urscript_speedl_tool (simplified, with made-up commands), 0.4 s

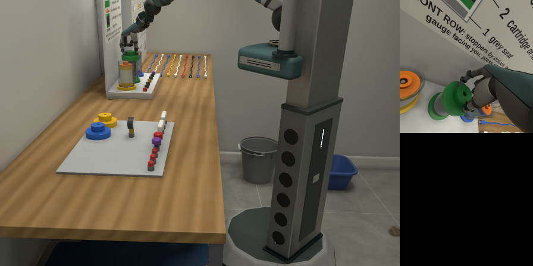R -312 348 1871, 0 100 0, -92 0 40, 15, tips -5 24 125, 35 66 125, 7 43 72. Base. Camera 518, 1 37 93, 100 -3 0

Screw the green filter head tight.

speedl(in_tool([0.000, 0.000, 0.000, 0.00, 0.00, 0.00]), a=5)
rq_move(255)
set_thumb([0.033, 0.016, -0.001])
set_index([-0.017, -0.021, -0.008])
set_middle([0.000, 0.000, 0.000])
set_base([0.000, 0.000, 0.000])
